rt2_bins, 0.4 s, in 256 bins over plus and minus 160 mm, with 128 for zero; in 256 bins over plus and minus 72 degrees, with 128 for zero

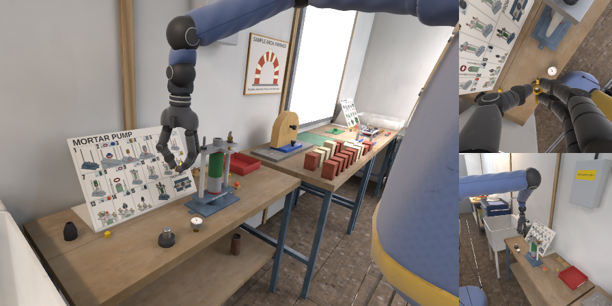R 718 -68 228, 1 1 -100, -89 -45 -1, 8, tips 0 -16 176, 15 14 178, -15 15 178. Base. Camera 149 401 528, 59 -74 -33, -76 -65 9

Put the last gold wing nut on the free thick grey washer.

0 143 64 186 128 128 161 255 128 128 128 128 128 128 128 128 128 128 128 128
